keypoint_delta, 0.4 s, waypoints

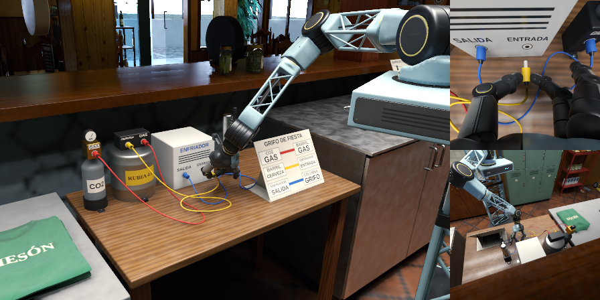R -25 647 1404, -32 80 51, 85 0 53, 10, tips 0 -15 174, 30 95 176, 0 18 177, -30 95 176. Base. Camera 716, 1 36 93, 100 -3 0

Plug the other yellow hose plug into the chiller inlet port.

R497504506509500506492500495t500528485m500453471r500500500
